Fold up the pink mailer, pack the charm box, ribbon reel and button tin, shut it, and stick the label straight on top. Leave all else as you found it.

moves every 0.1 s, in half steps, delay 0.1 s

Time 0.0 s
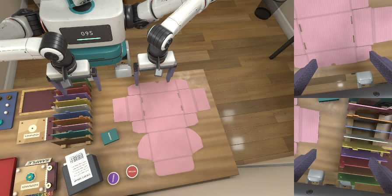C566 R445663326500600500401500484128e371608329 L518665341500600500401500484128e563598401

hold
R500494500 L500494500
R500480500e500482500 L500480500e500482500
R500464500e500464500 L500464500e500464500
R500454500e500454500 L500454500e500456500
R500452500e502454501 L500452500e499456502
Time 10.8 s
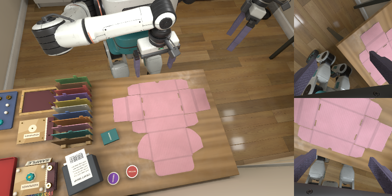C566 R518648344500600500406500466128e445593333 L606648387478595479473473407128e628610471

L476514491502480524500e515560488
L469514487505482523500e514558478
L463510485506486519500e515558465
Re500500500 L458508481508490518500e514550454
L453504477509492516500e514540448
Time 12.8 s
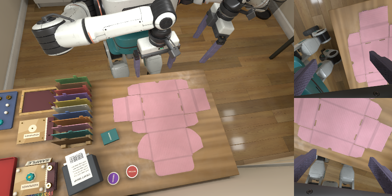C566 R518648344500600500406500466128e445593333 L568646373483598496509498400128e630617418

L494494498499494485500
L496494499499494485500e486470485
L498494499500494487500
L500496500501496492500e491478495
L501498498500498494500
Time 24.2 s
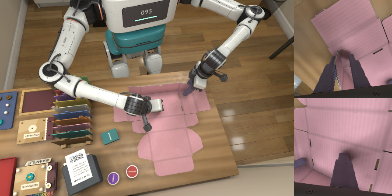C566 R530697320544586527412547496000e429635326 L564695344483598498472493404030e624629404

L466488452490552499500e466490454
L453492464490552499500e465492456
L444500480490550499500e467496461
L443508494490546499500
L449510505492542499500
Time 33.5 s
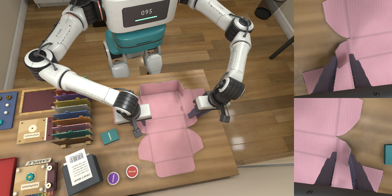C566 R506687298517598502403518483031e426620327 L568687309483599496403483483030e605626382

R480508497503500497500e479508505 L522508504
R468518495 L532518505
R476514496 L522514504
hold
L502500501
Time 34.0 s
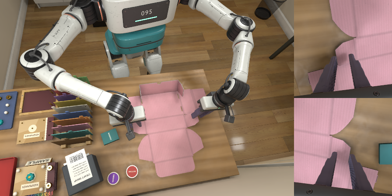C566 R501689297519598504403519483030e421621328 L573689310482598497403481482030e607626384

hold
R500502500 L500502500
R494516498499500496500 L506516500501500504500
R489530496501500492500 L512532502499500510500
R492534497501500490500 L510534501498500512500
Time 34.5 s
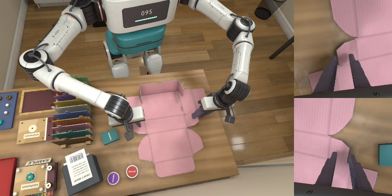C566 R500692297521598504404521483030e420622329 L574691310479598496404479482030e608627385

R500528500501500490500 L502526501499500510500
R506514500501500492500 L492514497500500506500
R512504502 L486504497
R516500504 L482500498
R516500504 L484500498
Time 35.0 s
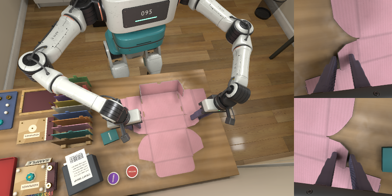C566 R501696297527596505405528483030e417626330 L573696310473596496405473483030e609632386

R512494502 L488492498
R512484502 L488484498
R516476504 L484478496499502504500
R520474503501498496500 L482476496498502506500
R524470504499500491500 L478472496495500507500
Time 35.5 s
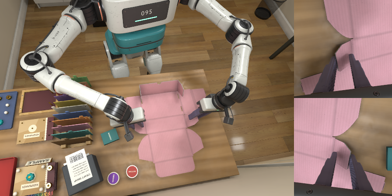C566 R504692298527596505405527483031e419625329 L570692309472596495405472483030e608630385

R530468504495500490500 L470468496493500508500
R540472508491500488500 L460470494488500509500
R549480511490500488500 L452480491485500507500
R554492511488500492500e517492495 L448494492486500503500
R554506511491500497500e531490492 L448508492489500500500
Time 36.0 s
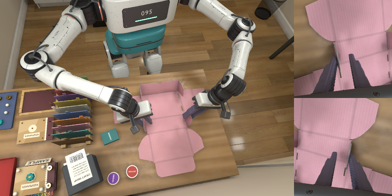C566 R515686300536593498408535481030e420624329 L559686308467593486407465487030e610629386

R548520509494500498500 L452520491
R540530506 L458528491
R530532504 L467532492
R522532504 L478532496
R514528503 L488528498
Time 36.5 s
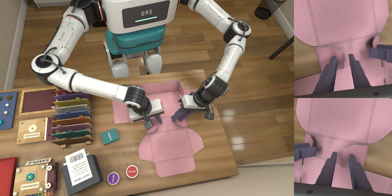C566 R526692302537593495409535479030e428624326 L548692306467593483407464488030e606632384

R508524503 L492524499
R504514501 L496514501
R500506500 L498506499
R492486499501500503500 L506488502501500498500
R480464497500500506500 L516468504501500496500
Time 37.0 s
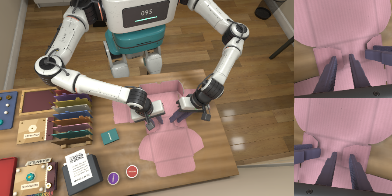C566 R527695302537593495409535480030e430626326 L547695306467593483407465488029e605634383

R464456493496502518500 L530458504503498486500
R455468490494504530500 L540464508504496476500
R460494481495504532500 L544482514504496472500
R467512473494504530500 L543496522503498474500
R473524469492504527500 L529506538499498485500
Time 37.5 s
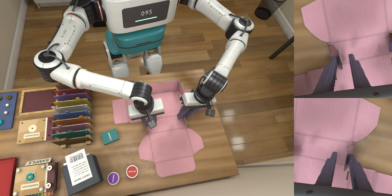C566 R517688299516598491403514481030e433619326 L556687308485598485403483485030e605626383

R479526469492502523500 L506512553494500498500
R488518481495502513500 L476512549490502511500
R496508494498500506500 L450510533487506523500
R498502499 L431508515487508529500
L423508502487508529500
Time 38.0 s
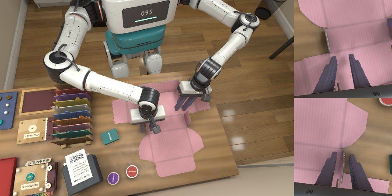C566 R513693293502599486402499482030e441618325 L552690319478595477404475488030e614628391

L419506494487506529500
L421506495487506531500
L432504495488506528500
L444504495490506522500
L467500497493504512500
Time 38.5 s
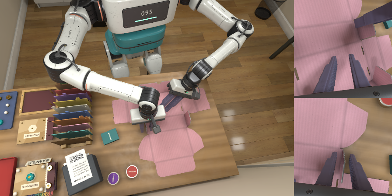C566 R513693293502599486402499482030e441618325 L531691318453582469414450498030e615638393

L489500500
L499500502499500502500
hold
R500500500500500500491 L500500500500500500491
L500500500
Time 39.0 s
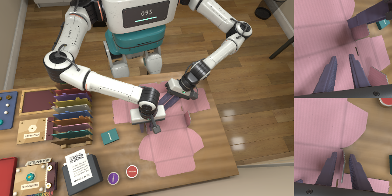C566 R513693293502599486402500482030e441618325 L529691318449580468416446500030e615641393

hold
hold
R500500500500500500491 L500500500500500500491
hold
R500500500500500500495 L500500500500500500495
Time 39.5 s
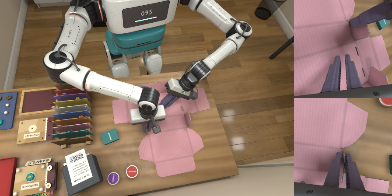C566 R513693293502599486402500482012e441618325 L528691318449580468416446500011e615641393

hold
R500500500500500500497 L500504500500500500497
R502502501 L498516499
R504502501 L496528499
R504502501501500498500 L500532500e499508502
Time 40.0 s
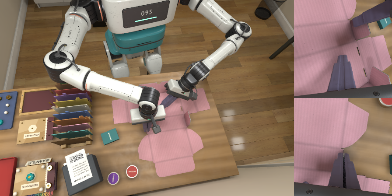C566 R513693293502599486402499482002e441618325 L528694318449580468416446500000e615641393

R502500501499500497500 L506530500500498500500
R499496504488500498500 L510528501
R499490508476500496500 L516534504
R498488512470500496500 L516534504
R497488514470500496500
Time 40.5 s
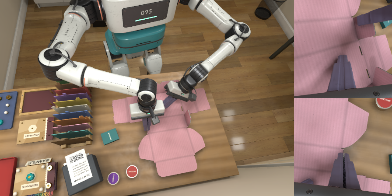C566 R514691295505596472402500482002e438616326 L528697318447578466417444501000e616643395

R496488516472500496500
R497488520472500494500
R496488528478498496500
R495488538486498497500e499484504
R496492547494498500500
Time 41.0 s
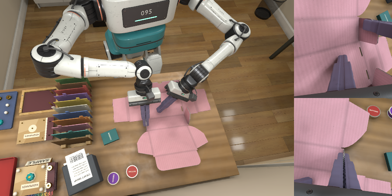C566 R512688299510584446401500483003e434613327 L528697318446577467418443501000e616644395

R496496552
R495508556508496503500
R495520556513494505500
R494532553517494506500
R495542545517496506500
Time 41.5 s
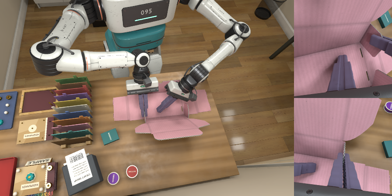C566 R510687309510582444401501484003e434611327 L528697318447578466417444501000e616644395

R497550533517496506500
R499552521
R500544511
R502534501
hold
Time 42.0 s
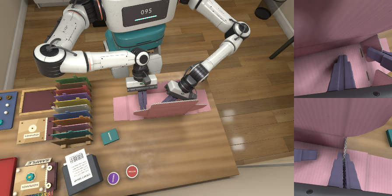C566 R510692316509585448401500483003e436613327 L528697318447577466417444501000e616644395

hold
L501504496502500501500
hold
hold
hold
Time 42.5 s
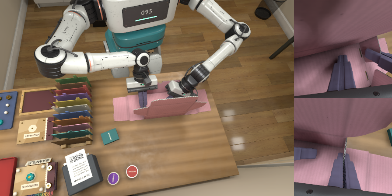C566 R510693316509585449402500483003e436614326 L528697318446577466418443501000e616644396

hold
L501502498500500500500
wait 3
R499518497502500501500 L501504498502500501530
R497518501500500500500 L503504499503500499500
R497516501500500500500 L514498507503500492500
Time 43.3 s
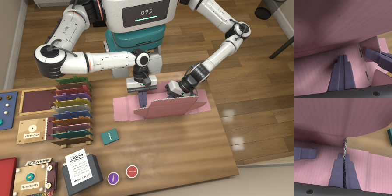C566 R510693316509585448402500483002e436614326 L528696318446577466418443501000e616644395

L526486516503500492500
L532466522
L532448524501498496500
L532438530500496489500
L541448540497494480500
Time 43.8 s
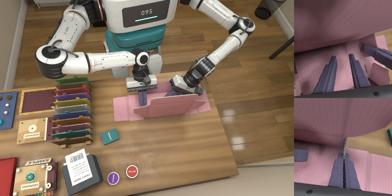C566 R510693316510584446402500483002e436614326 L534689322449580467416446500030e620639399

L552464551493492468500
L559478560492488457500
L563482561492486452500
L562484558493486453500
L555498547494488457500
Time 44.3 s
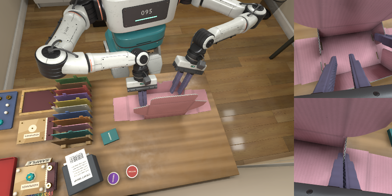C566 R510693316510584447402500482002e436614326 L548679337480588458403476494030e625626405

L545514529495490466500
L528530506499494480500e490494486
L511540487
L504540478501500498500
L503536480
